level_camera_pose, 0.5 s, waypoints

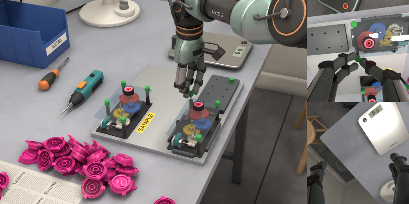R 214 519 1384, 0 100 0, -83 0 -55, 126, tips 0 -75 146, 12 74 147, -12 74 147. L 59 649 939, 0 100 1, -54 1 -84, 3, tips 0 12 145, 12 -11 147, -12 -6 146. Base. Camera 735, -2 59 81, 100 4 0
R553630596500600500417500445126t500500500i500500500m500500500 L515662485500600501446501416003t500500500i500500500m500500500 B500500500

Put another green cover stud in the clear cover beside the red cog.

L515664485494600499446496416000t500496499i500505498
